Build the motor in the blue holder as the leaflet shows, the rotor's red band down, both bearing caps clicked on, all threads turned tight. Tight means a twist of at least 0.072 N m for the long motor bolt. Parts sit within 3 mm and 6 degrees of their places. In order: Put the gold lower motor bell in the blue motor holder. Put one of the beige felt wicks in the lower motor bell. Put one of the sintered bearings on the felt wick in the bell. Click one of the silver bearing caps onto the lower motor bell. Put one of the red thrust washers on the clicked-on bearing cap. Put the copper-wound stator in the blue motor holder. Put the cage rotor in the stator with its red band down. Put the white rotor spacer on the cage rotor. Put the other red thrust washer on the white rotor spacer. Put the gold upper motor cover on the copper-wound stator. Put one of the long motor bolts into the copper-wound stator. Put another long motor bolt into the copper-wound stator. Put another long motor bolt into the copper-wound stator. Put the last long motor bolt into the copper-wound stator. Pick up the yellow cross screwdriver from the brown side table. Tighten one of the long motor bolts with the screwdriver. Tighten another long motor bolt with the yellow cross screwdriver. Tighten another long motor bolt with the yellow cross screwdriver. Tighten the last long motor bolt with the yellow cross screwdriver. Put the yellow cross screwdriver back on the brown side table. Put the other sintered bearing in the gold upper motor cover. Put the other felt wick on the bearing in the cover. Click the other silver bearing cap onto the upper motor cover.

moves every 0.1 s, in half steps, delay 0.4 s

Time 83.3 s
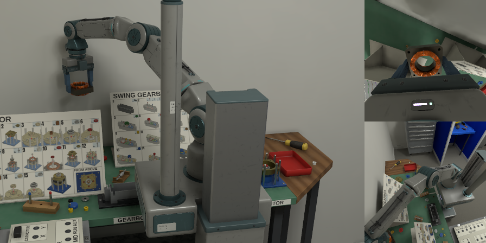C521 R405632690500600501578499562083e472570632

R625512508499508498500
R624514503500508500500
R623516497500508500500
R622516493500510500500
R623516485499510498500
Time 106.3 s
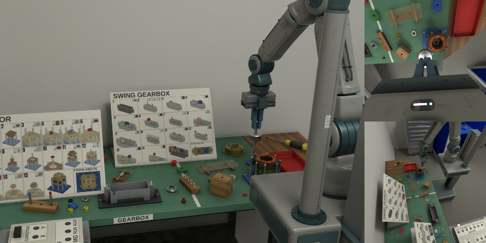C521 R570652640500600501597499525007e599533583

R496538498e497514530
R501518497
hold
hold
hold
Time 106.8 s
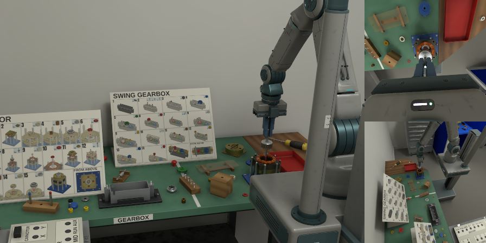C521 R579664646501600501597499523007e600537593

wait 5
R502500499
R503504498
R503508498
R502508499
R501508497
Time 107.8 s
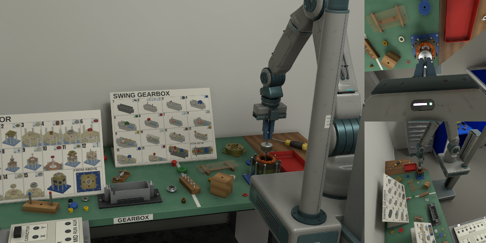C521 R579666645500600501597499523007e600538595

R501510497
R500510500
R500510500
R500508500
R502510499
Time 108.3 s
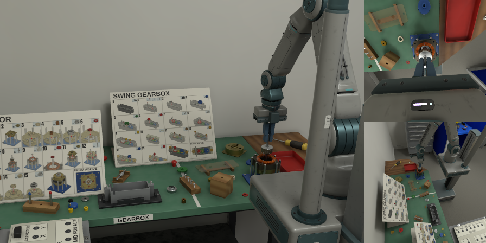C521 R580668645500600501597499523007e600538597

R502510499
R500510500
R500510500
R500510500
R500508500
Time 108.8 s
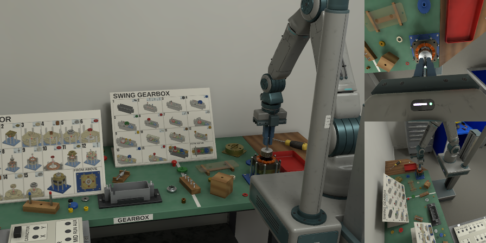C521 R580671645500600501597499523007e599540599

R500508500
R500510500
R500510500
R499510498
R499510498
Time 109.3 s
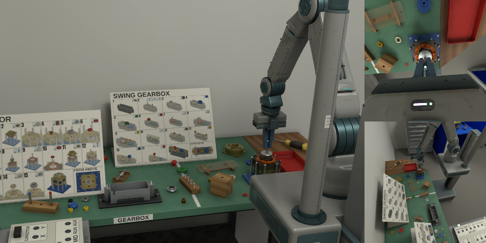C521 R580674645501600501597499523007e599541601

R502510499
R500510500
R500510500
R500510500
R500508500
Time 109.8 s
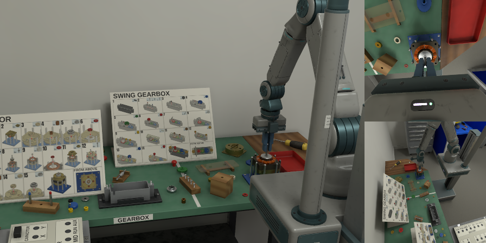C521 R580678645501600501597499523007e597543604

R500508500
hold
R502502499500500500510
R502498499500500500508
hold
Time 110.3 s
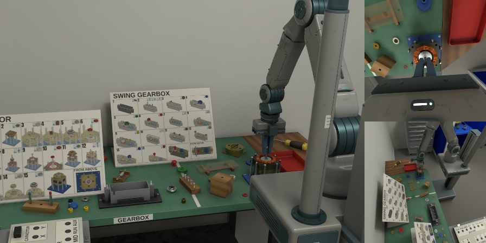C521 R580680645500600501597499523007e597544606

R500500500
hold
hold
R500486500
R500470500
R500452500
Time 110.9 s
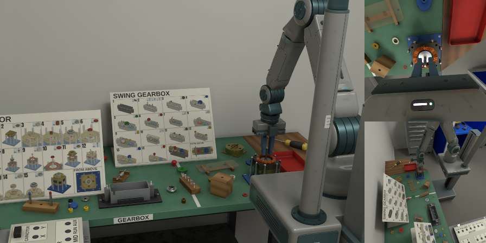C521 R580681645501600501597499523015e596545606

R507444503500500500503
R528456518500498500500
R555478536500496500503
R576508552498494501500
R588532559498492501500
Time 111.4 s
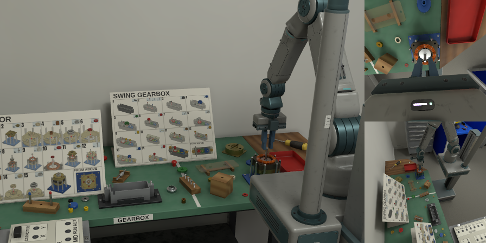C521 R580672645501600501597499523016e599540599

R592542561500492500500
R592542561502492499504
R591540559502492499500
R592542558500492500500
R592542558500492500500
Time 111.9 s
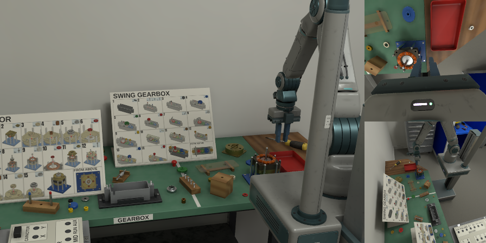C521 R600675659500600500596500529019e610544608

R591542559503492501500
R587544557503492501500
R578548551500494500500
R555554536500496500500
R529558520
